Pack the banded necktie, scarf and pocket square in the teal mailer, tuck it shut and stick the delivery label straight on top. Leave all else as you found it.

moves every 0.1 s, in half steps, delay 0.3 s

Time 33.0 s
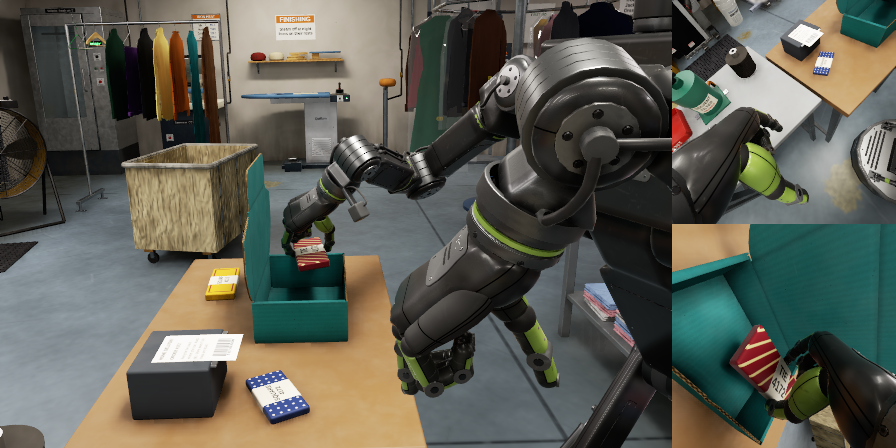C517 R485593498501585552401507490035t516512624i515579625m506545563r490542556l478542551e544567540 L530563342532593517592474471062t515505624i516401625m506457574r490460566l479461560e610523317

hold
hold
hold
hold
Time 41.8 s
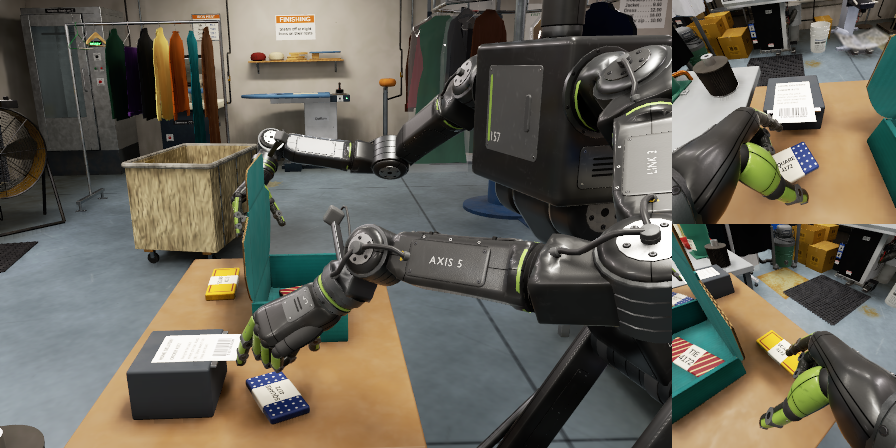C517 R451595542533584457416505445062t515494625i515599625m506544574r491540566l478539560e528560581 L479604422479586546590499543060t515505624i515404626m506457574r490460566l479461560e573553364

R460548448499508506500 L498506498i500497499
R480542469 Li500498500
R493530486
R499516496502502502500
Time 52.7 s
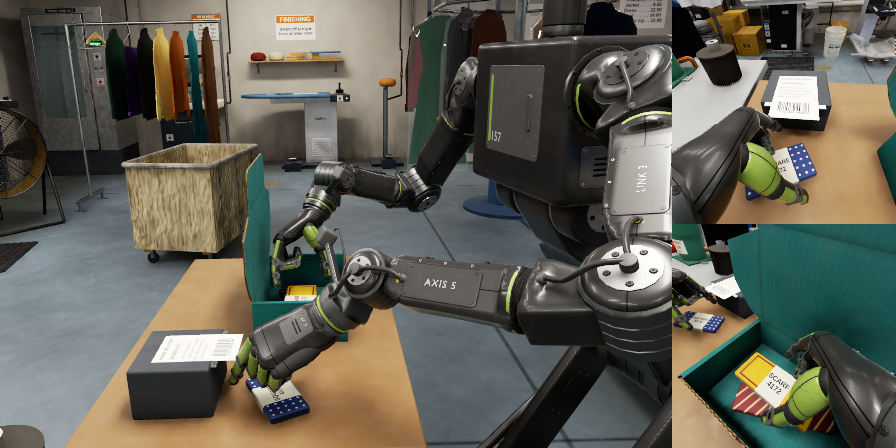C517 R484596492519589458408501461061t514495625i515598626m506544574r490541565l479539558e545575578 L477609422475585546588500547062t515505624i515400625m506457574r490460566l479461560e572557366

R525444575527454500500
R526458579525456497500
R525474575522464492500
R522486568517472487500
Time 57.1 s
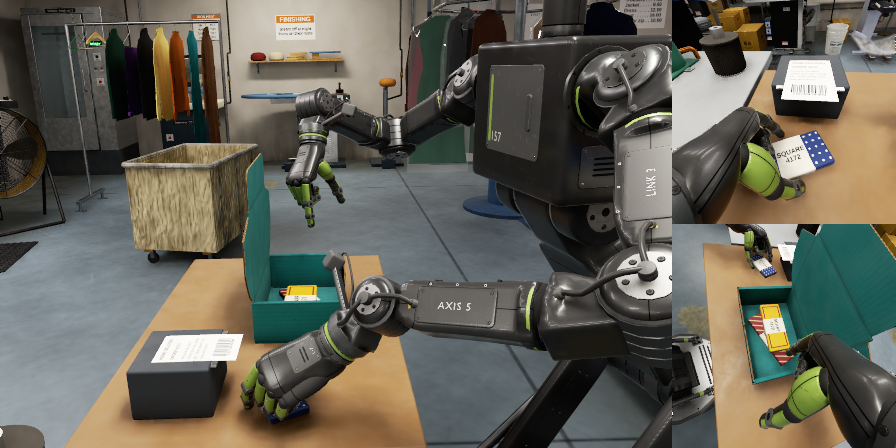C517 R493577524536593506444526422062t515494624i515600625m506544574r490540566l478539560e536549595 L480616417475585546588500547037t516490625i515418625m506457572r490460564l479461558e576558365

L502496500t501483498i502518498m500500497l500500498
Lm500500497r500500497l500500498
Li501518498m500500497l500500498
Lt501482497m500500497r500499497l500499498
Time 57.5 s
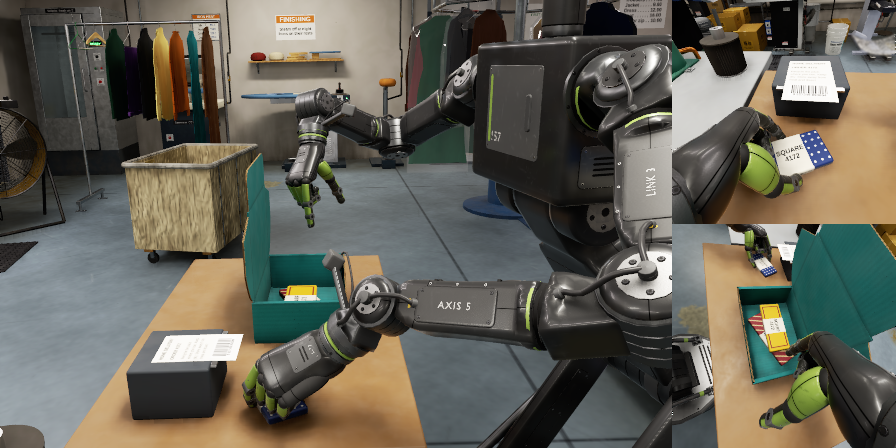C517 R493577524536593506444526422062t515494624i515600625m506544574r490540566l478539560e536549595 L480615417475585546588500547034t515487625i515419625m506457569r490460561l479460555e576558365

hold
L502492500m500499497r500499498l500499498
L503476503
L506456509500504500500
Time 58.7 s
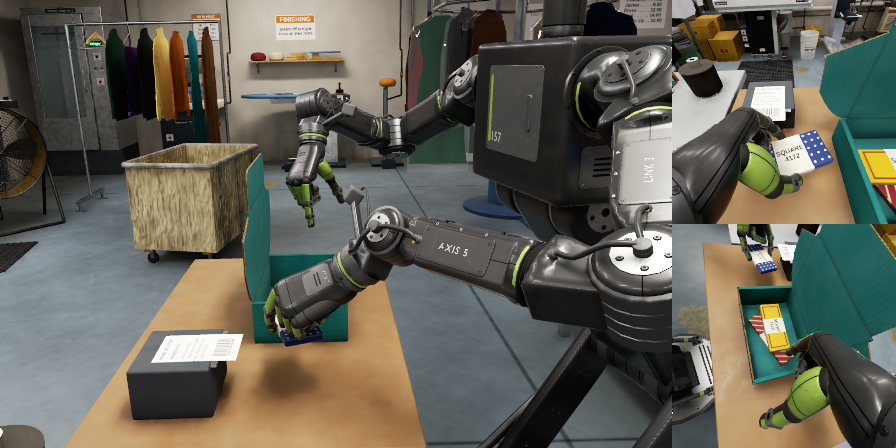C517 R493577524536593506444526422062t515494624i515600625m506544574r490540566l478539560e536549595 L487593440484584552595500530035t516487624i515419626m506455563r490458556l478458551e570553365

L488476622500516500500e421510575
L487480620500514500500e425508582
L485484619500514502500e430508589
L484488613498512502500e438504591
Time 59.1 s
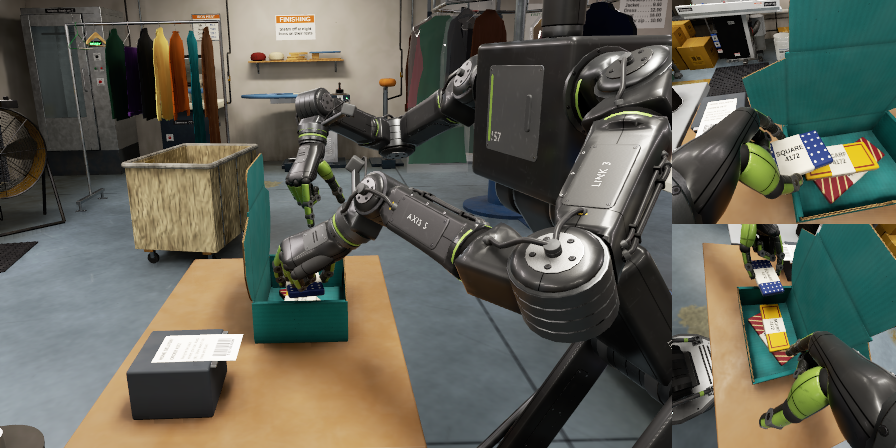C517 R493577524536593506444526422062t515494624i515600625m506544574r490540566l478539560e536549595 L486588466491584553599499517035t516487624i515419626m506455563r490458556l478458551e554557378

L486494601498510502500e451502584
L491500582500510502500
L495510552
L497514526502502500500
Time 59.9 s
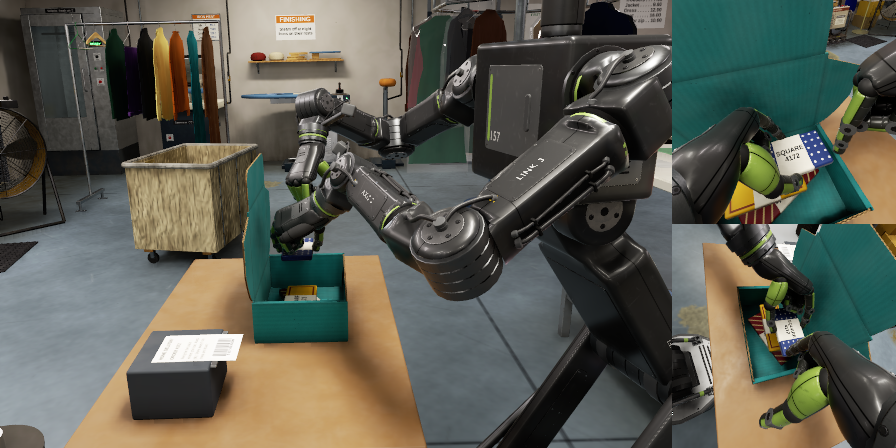C517 R493577525536593506444526422062t515494624i515600625m506544574r490540566l478539560e536549595 L481589498498585553600500504035t516487624i515419626m506455563r490458556l478458551e538559404

L509510488
L516524475
L516536473
L513540478
L507538487
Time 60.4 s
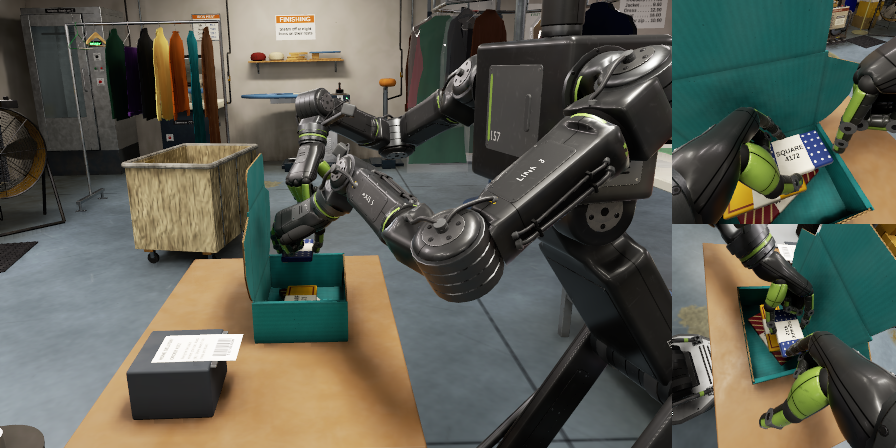C517 R493577525536593505444526422062t515494624i515600625m506544574r490540566l478539560e536549595 L481591497497585553600500504035t516487624i515419626m506455563r490458556l478458551e540561402

L503534495e506508499
L502532498
L500530498
L502528498
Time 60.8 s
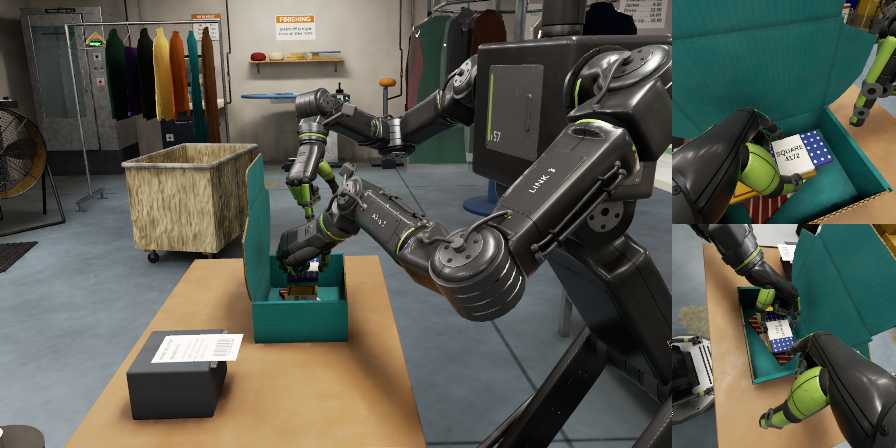C517 R493577524536593506444526422062t515494624i515600625m506544574r490540566l478539560e536549595 L483599494497585553600500504035t516487624i515419626m506455563r490458556l478458551e544564400

L502522498t501487499i502513499r500499500
L502512498t500496500i500505500
Lt500501500i500499500r500501500
L502498500t500503500i500497500r500501500
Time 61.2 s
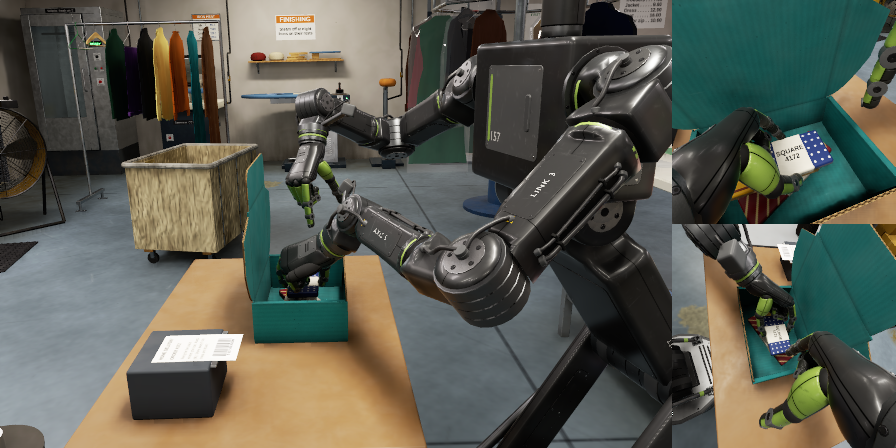C517 R493577525536593506444526422062t515494624i515600625m506544574r490540566l478539560e536549595 L483606494498585553600500504035t516487624i515419626m506455563r490458556l478458551e546566401

Lt500505500i500495500
Lt500510500i500490500m500501505r500501504l501502502
Lt500507500i500493500m500502507l500501503
Lm500501508r500501507l501502506
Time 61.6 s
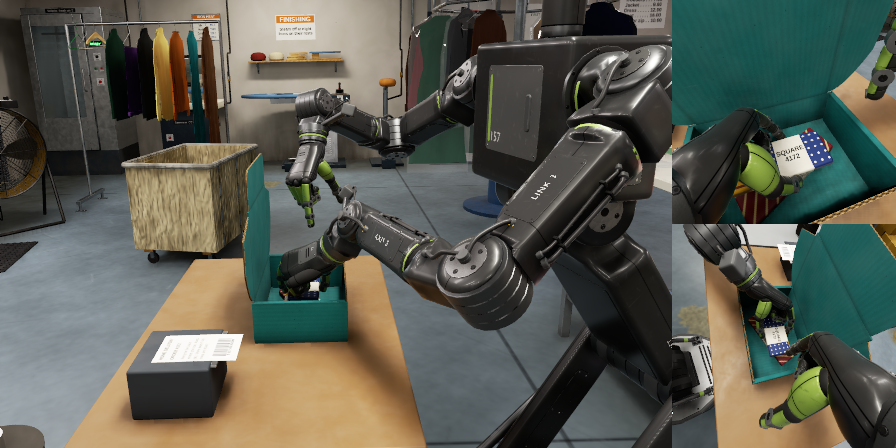C517 R493577525536593506444526422062t515494624i515600625m506544574r490540566l478539560e536549595 L483607494497585553600500504039t515489624i515417626m506455563r490458556l478458551e546567401

L502494498m500500506l500501503
L503480497500502500500i500501500m500500505r500500504
L504460493498502500500l500500502
L507432477495506497500r500500502
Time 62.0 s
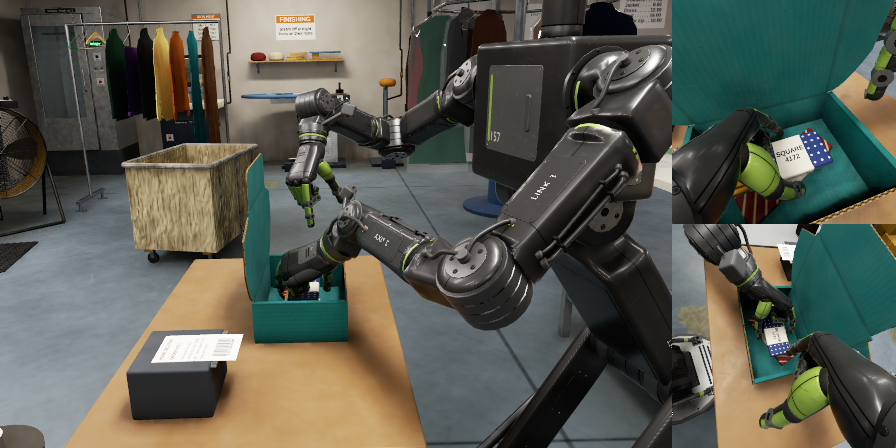C517 R493577525536593506444526422062t515494624i515600625m506544574r490540566l478539560e536549595 L483607494497585553600500504049t516497625i515409626m506457570r490460562l478460555e546567401

L514410456490512492500t499507500i500493500r500500502e471432455
L522408427484522486500t499508500i500491500l501500502e475412433
L529422404481528484500t500507500e490408422
L528442387479528483500
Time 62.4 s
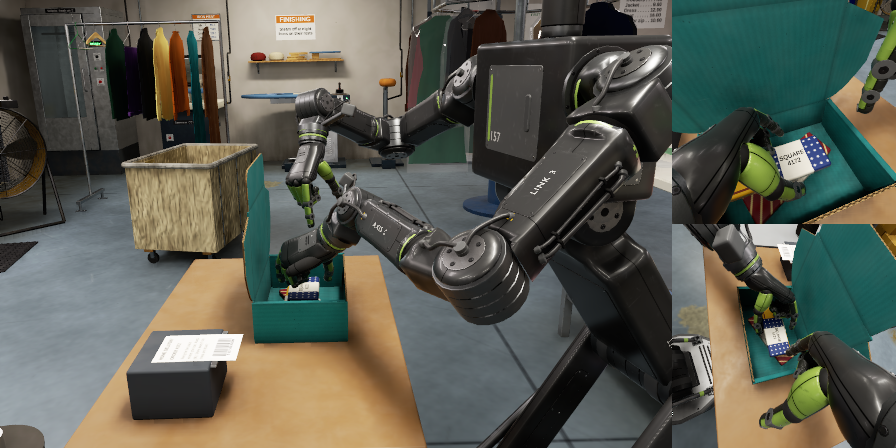C517 R493577525536593505444526422062t515494624i515600625m506544574r490540566l478539560e536549595 L484597490501586551600499501049t515497625i515410626m506457574r490460565l478460558e542559395

L526460379481528486500
L523472374484526490500
L520480367487524493500l500501500
L520484369489524496500
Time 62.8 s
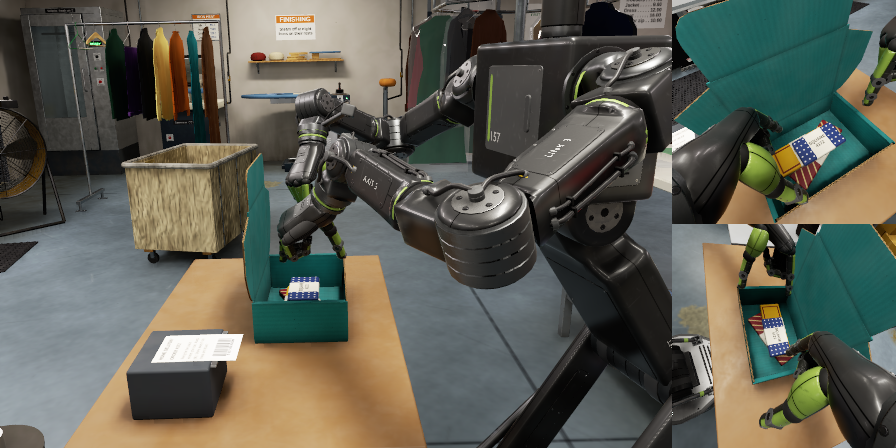C517 R493577524536593505444526422062t515494624i515600625m506544574r490540566l478539560e536549595 L490582469519591537598487484062t515506625i515401626m506457574r490460566l479460559e544542378

L521484374488524497500
L521484384488522497500e553464454
L519486400491518496500e544474466
L513490429493514496500e529484480
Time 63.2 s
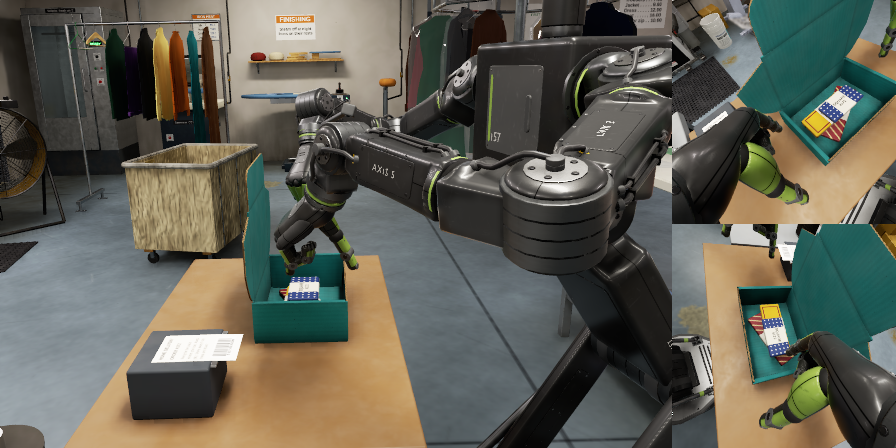C517 R493577524536593506444526422062t515494624i515600625m506544574r490540566l478539560e536549595 L495578441528593524593480468062t515506625i515401626m506457574r490460566l479461559e557535364

L510494451495510497500
L505496477497506497500
hold
hold
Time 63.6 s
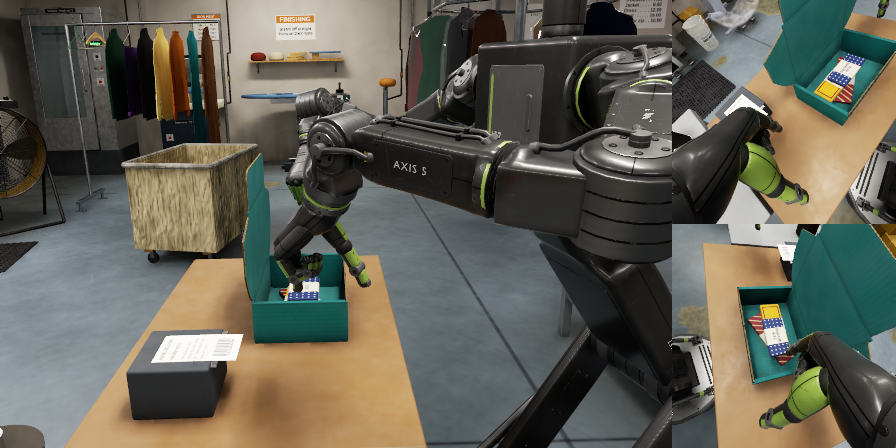C517 R493577524536593506444526422062t515494624i515600625m506544574r490540566l478539560e536549595 L499576422533593514588476459062t515506625i515401626m506457574r490460566l479461559e565530358

hold
B499500499
B493497489
B481492472
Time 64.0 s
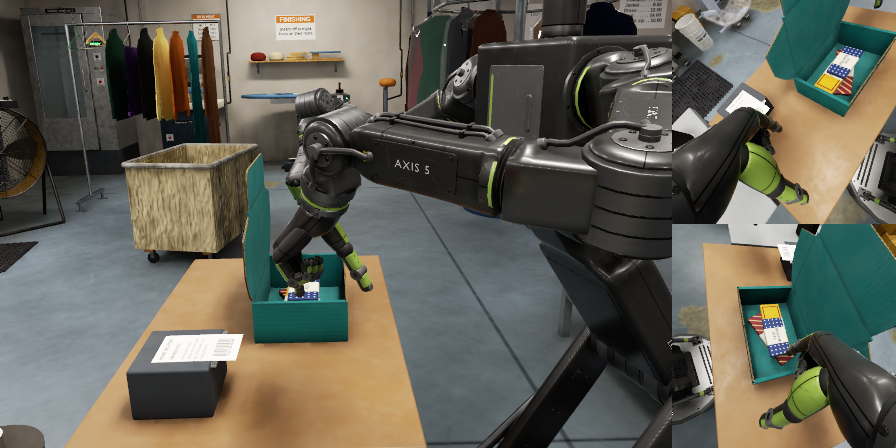C517 R493577524536593506444526422062t515494624i515600625m506544574r490540566l478539560e536549595 L499576420534593513587474457062t515506625i515401626m506457574r490460566l479461559e565530358

B468487454
B461484445
B461484445
B468487455
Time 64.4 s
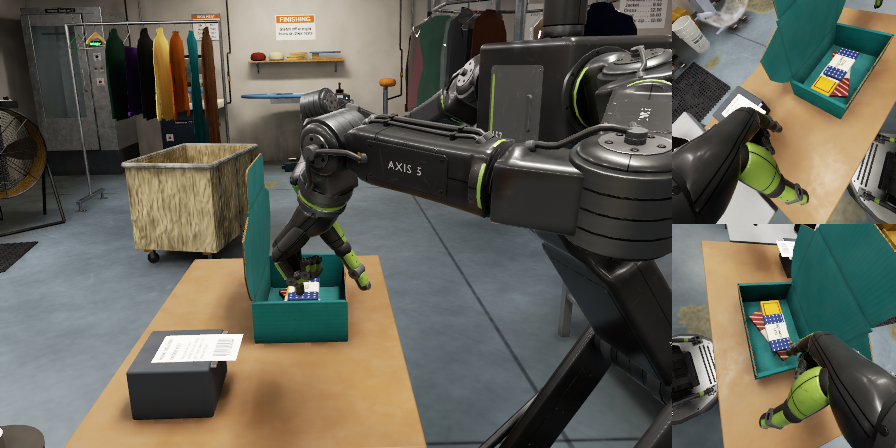C517 R499577532537593504440527425062t515494624i515600625m506544574r490540566l478539560e551549604 L499577427535593511584474453062t515506625i515401626m506457574r490460566l479461559e562530365

B481492472
L488506487
hold
hold
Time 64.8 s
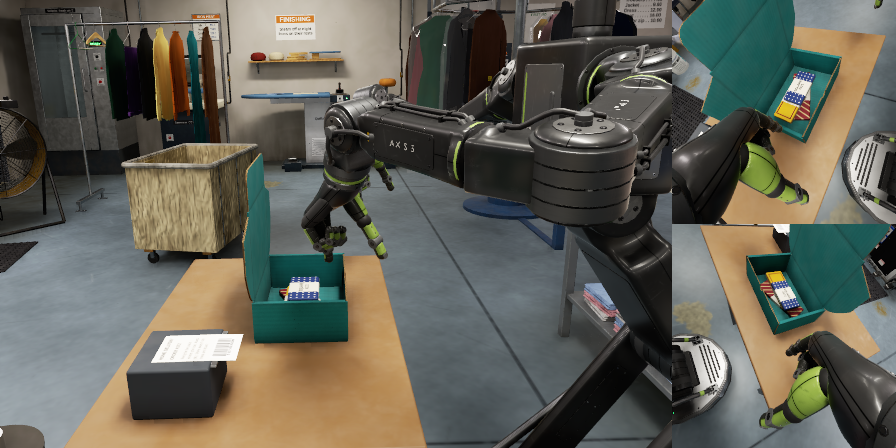C517 R524577558536593498429525435062t515494624i515600625m506544574r490540566l478539560e580549618 L509575454535593505576474441062t515506625i515401626m506457574r490460566l479461559e559530380

hold
hold
hold
hold
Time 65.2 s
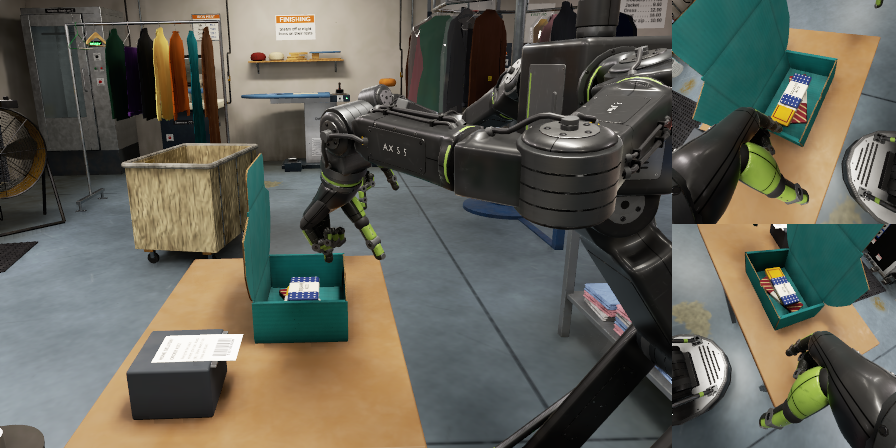C517 R522577556537593498429527435062t515494624i515600625m506544574r490540566l478539560e579549617 L506576453537593506576474440062t515506625i515401626m506457574r490460566l479461559e558530380

hold
hold
hold
Lt502499500i501498499
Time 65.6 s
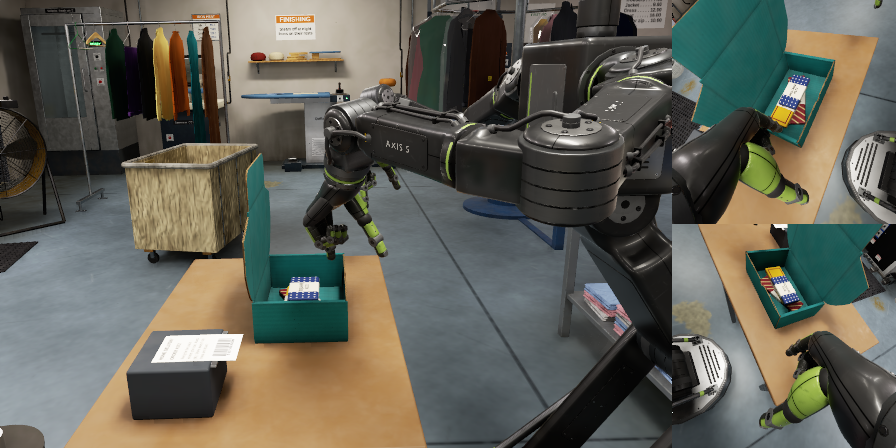C517 R524577557536593498429526435062t515494624i515600625m506544574r490540566l478539560e580549617 L507575454536593505576474440062t515506625i515401626m506457574r490460566l479461559e558530380

Lt527483501i502492497m499500511r500501504l500500501
Lt553455491i506474488m498480541r499496528l501502509
Lt555428472i508466481m497430549r495459553l494484537
Lt525416455i509469479m499397519r493406535l484443541
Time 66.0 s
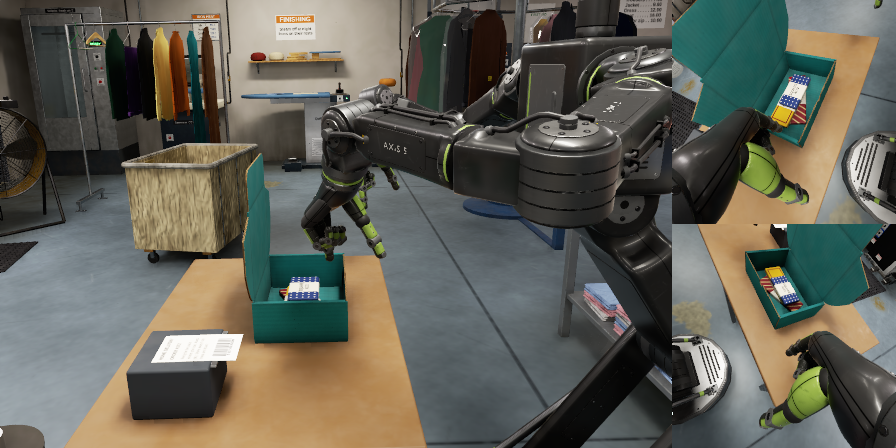C517 R523577557536593498429526435062t515494624i515600625m506544574r490540566l478539560e580549617 L507576454536593505576474440061t517505625i515400625m506457574r490460566l479461559e558530380

Lt492432458m500415491r494402503l479418516
Lt480460475r497435478l483435492
Lt489485489i502495495l495471485
Lt493494496i501496495m500493493r500493493l501492492
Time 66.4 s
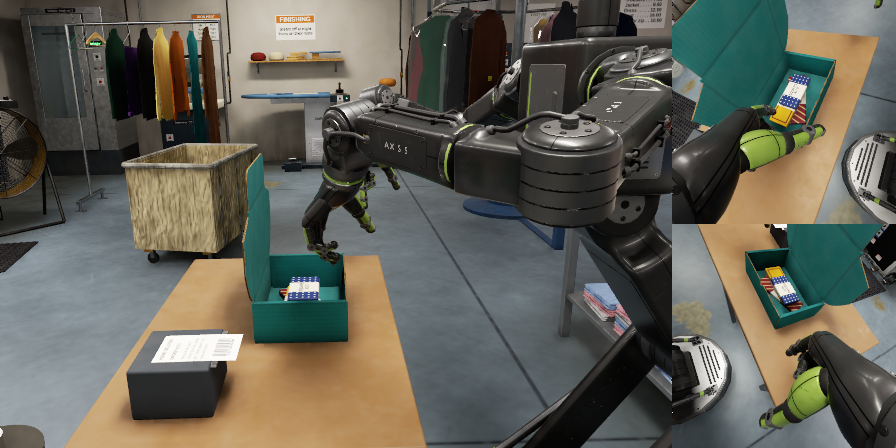C517 R523577557536593498429526435062t515494624i515600625m506544574r490540566l478539560e580549617 L507576454536593505576474440040t577424592i524364605m504374622r484397622l468430604e558530380

Rt502501501i501501500m500500501 Lt494497500m500494494l502494494
Rt525514502i502510497m499500512r500499503 Li500498497
Rt551543492i506527487m498520541r499505528l500499510 Lt497499501i500498497
Rt556571473i509536478m497570548r495541553l494515537 Lt499499499
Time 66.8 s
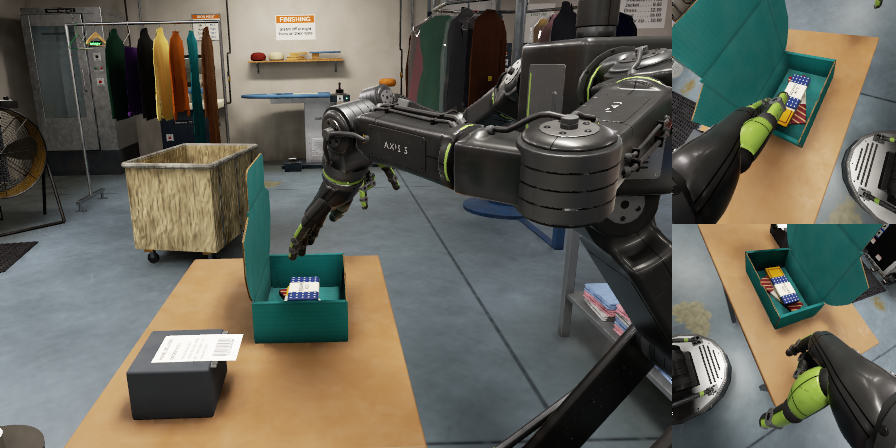C517 R523577557536593498429526435062t515494624i515600625m506544574r490540566l478539560e580549617 L507576454536593505576474440029t560398575i527358599m504350605r483355598l459381589e558530380

Rt529584455i510533475m499603518r493587540l483556541 Lt501500499
Rt495570458i507520483m500585491r494598503l480578518 Lt502500499
Rt481541474i503508492r498561483l483565491 Lt501500500
Rt483518490i501504496r500521486l494531484 Lt499500500
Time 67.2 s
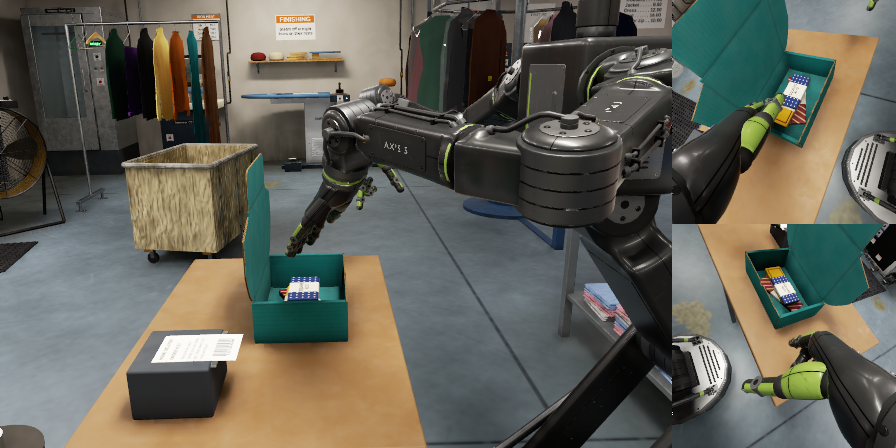C517 R523577557536593498429526435045t574546610i522628612m504584625r487558611l478543585e580549617 L507576454536593505576474440028t555396575i526359600m504347602r483355597l460377585e558530380

Rt490507498m500507493r499509491l501511490
R500500492i500503496r499506494l502506495 L498498491502498498500
R493504476t497502499r499505495 L485500472509492496500
R484510452i500501498 L472502447516484491500
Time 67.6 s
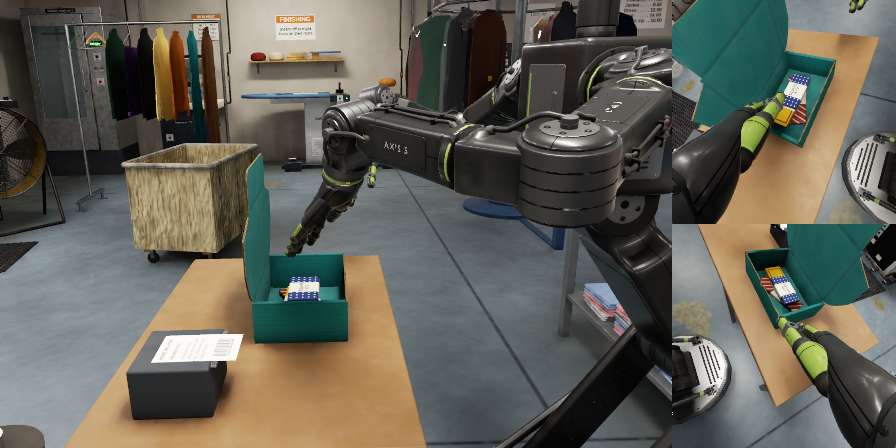C517 R523577557536593498429526435028t560601576i527642600m504648607r483639604l458618590e580549617 L507576454536593505576474440028t556396575i526359600m504347602r483355597l460377585e558530380

R473516425l500501499 L458502419523474487500
R463524404498500500500l500501498 L445504402530466484500
R459532395t501500500 L432506408534462485500
R461540396 L419506438534462487500
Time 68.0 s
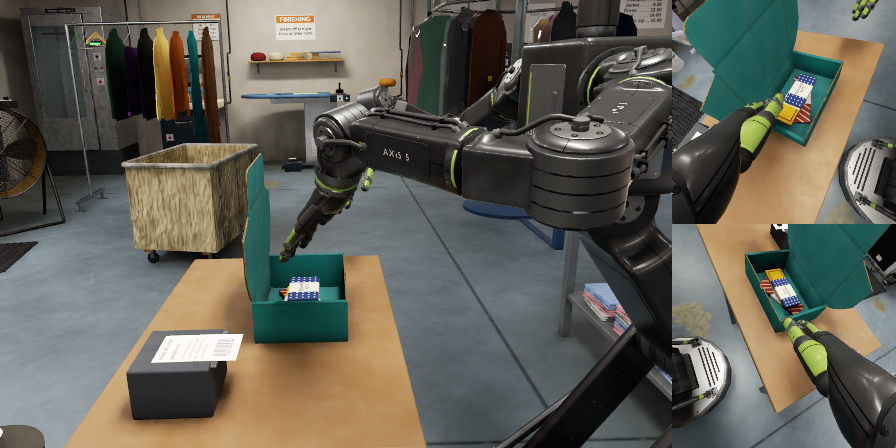C517 R521579550536593498429526435029t556604575i527644597m504653602r482645597l460623585e572555611 L503576446540590516579475445028t555396574i526359600m504347602r483355597l460377585e563531377

R461546397t501500500l500501499 L403502483533466489500
R463548404t499500500 L409500525529476490500
R467544415t499500500 L445502556522486494500e451516547
R475542433t499500500l500501498 L480502565515494499500
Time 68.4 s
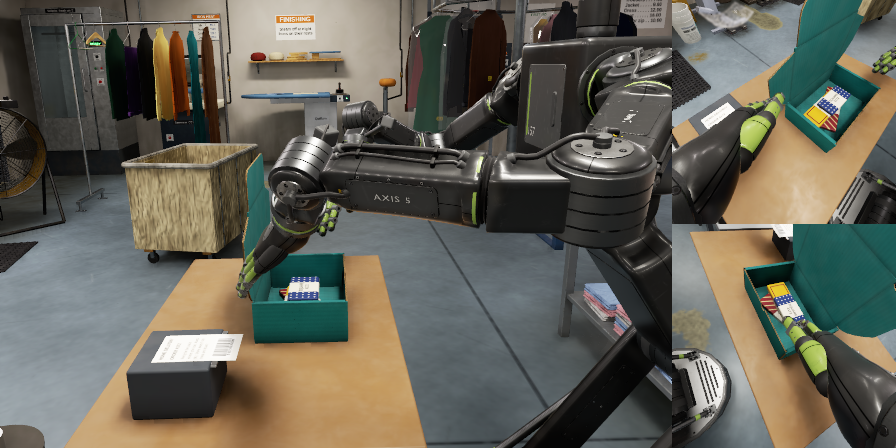C517 R512587527537593498429527435030t557603575i527643596m504653602r482645597l460622586e559563594 L487577431540578549590478462028t555396574i526359600m504347602r483355597l460377585e560536380

R488540459 L499498553
R498542481 L503496535502500500500
R498538498l500501499 L503498515
R500532502 L503498507
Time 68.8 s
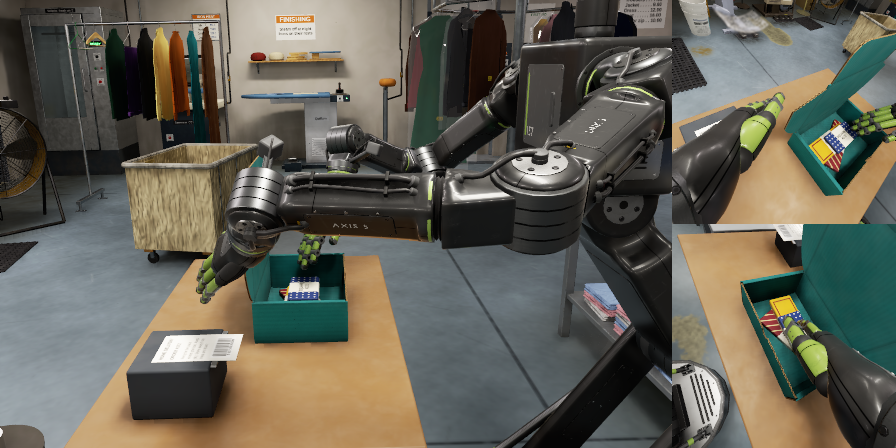C517 R505597510537593498429527435030t556604575i527643596m504653602r482645597l460623585e553568581 L476578442538567563592479467028t555396575i526359600m504347602r483355597l460377585e554539387

R502528502l500502498
R503526503m499500500l500502498
hold
Rr499498502
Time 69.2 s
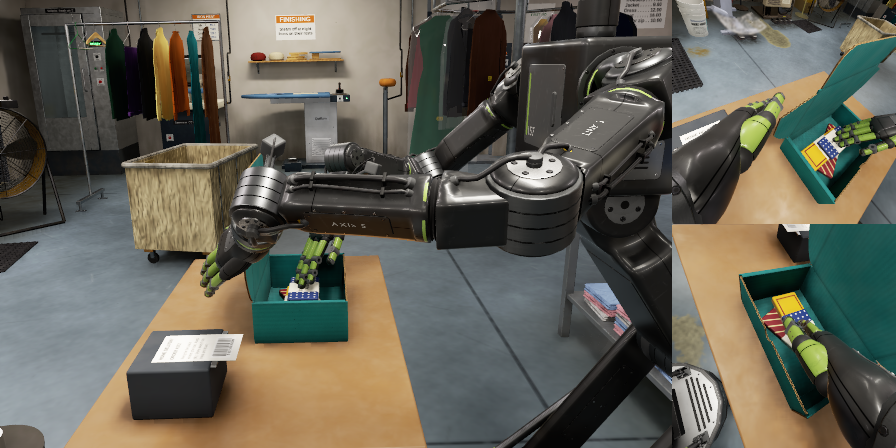C517 R505604508535593497429525434030t555604575i527643596m505655601r482645597l460623585e556570581 L476577445538567564592479467028t555396574i526359600m504347602r483355597l460377585e553539387

Rm497498503
Rm497497503r498497503l500499500
Rm496497503r498497504l500499501
Rm496497503l500499501
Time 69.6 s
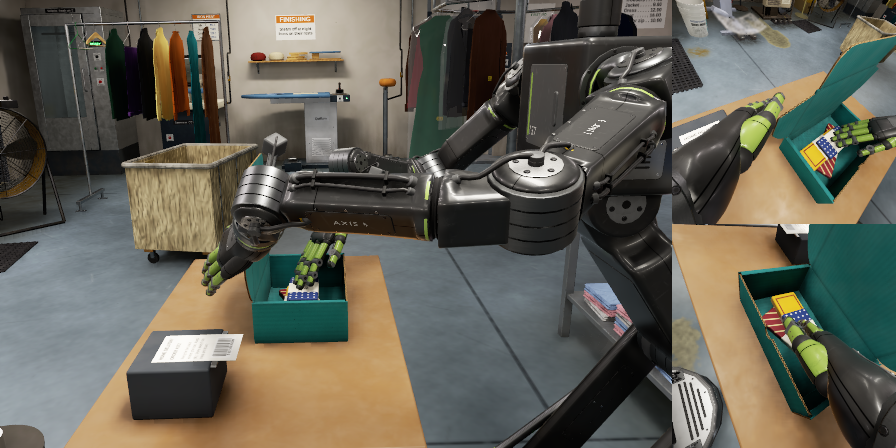C517 R505605509532595496428522434031t555604575i527643596m506656599r484646595l460624584e557571582 L476577445538567563592480467028t555396575i526359600m504347602r483355597l460377585e553539388

Rm496495506 L502498502
Rm496495505r497496504
Rm496495506
Rm496494506r497496504
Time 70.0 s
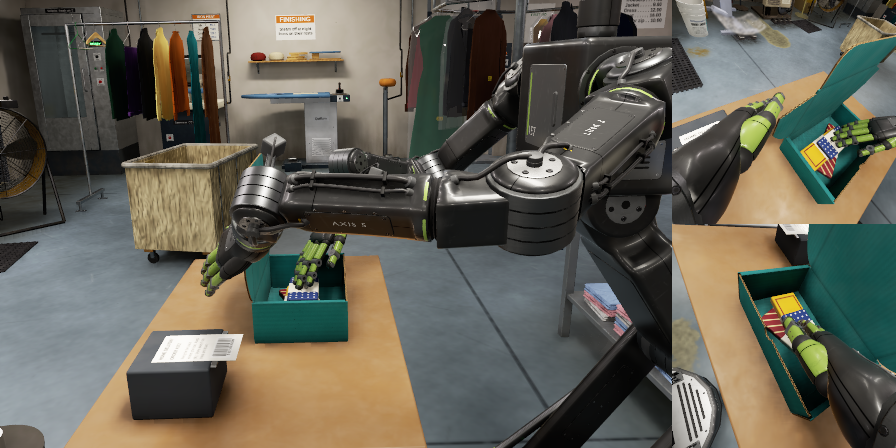C517 R505606508532595496428521434031t555604575i527643596m506656599r483646596l460623585e557571582 L476577445538567564592480467029t555396574i526359600m504347602r483355597l460377585e553539388

Rm496495506
Rr497496504
Rm496494506r498496505 L515498499
R505514505m496494507 L533498497
Rm496494507 L546496494
Rm496494507 L554496495
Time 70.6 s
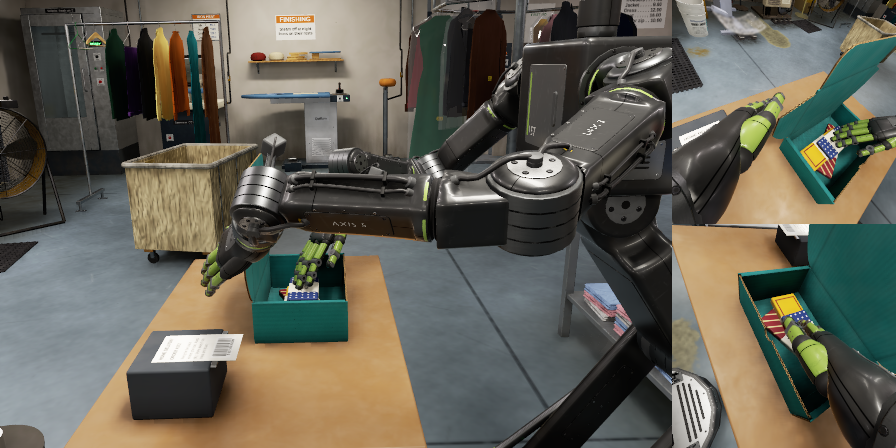C517 R504605508532595496428521434030t555604575i527643596m505655600r482645597l460623585e557571582 L476577445538567564592480467029t555396574i526359600m504347602r483355597l460377585e554539387

Rm496493507 L557500500
Rr498496504 L558502504
Rm496493507 L557502512e537490471
Rm496493507 L555504522i501498497
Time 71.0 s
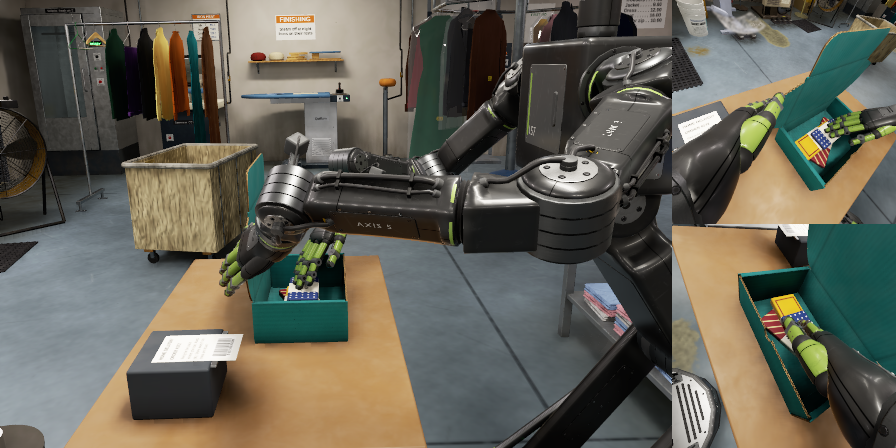C517 R504605508531595495428521434030t555604575i527643596m505654601r482645597l460623585e557571582 L486577444537568564592480467029t555396574i526359600m504347602r483355597l460377585e563539379

Rm496493508 L551504531i502498497
L547504539i502498496
Rr498497503 L533498548i503498497
L515494554i504499497
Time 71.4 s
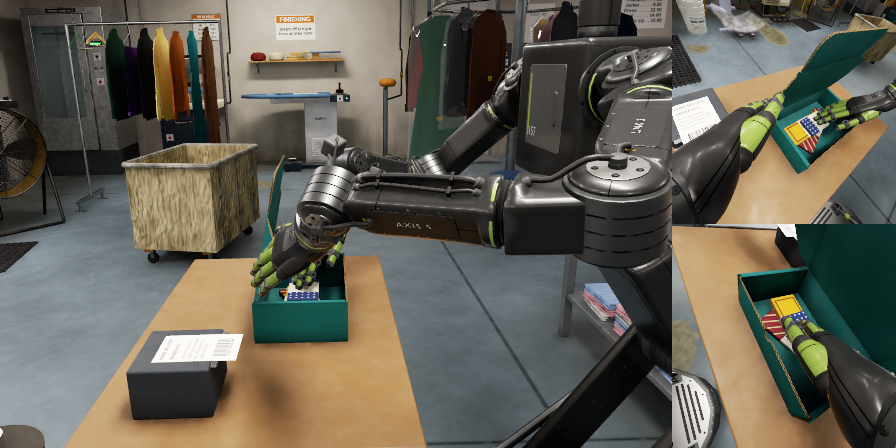C517 R504605508531595495428520434030t555604575i527643596m505653601r482644598l460623585e557571582 L498578447537568564592480468029t555396575i525357598m504347602r483355597l460377585e571538374

Rm496493507r498498503 L501492551i505499497
L495494542i505499497
L496496528i505499496
Rr498498502 Li505498496
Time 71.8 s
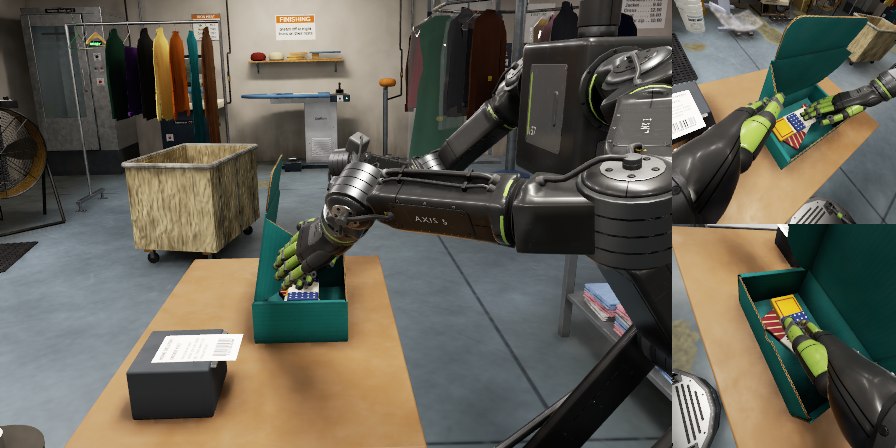C517 R504605508531595495428520434030t555604575i527643596m504654602r482644598l460623585e557571582 L503578456537567564592479468030t555396575i524356596m504347602r483355597l460377585e570538375

Rr498497503 L504494493i504498494
Rr498498502 L514488472i503501498
L534486448498500498500i502501499
Rm496493507r498499501 L552486431495500497500i501501501
